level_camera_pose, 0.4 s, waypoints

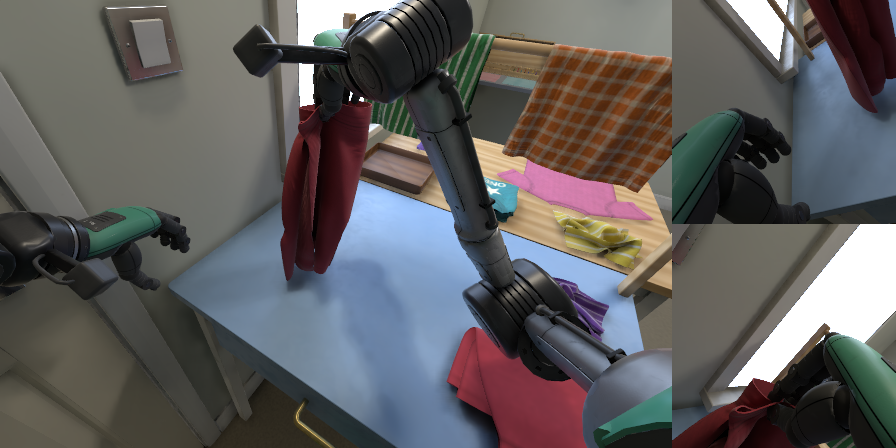R -9 139 420, -13 84 53, -20 -55 81, 0, tips 16 36 123, 21 48 125, 4 47 125, -12 47 122, -27 49 109. L -237 344 306, 7 97 24, -29 25 -92, 50, tips 15 -14 125, 21 -79 126, 4 -79 125, -13 -80 122, -28 -82 109. Base. Head -20 32. Camera 1280, 3 64 77, 100 -5 0
R498535355487584553480445581000t500500500i500500500m500500500r500500500l500500500 L441586326507597524471525408050t500500500i500500500m500500500r500500500l500500500 B500500500 E500500

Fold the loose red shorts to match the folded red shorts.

R500535346491581558487442580001t504538480i497477488m501489493 Lr500499499 B499500500
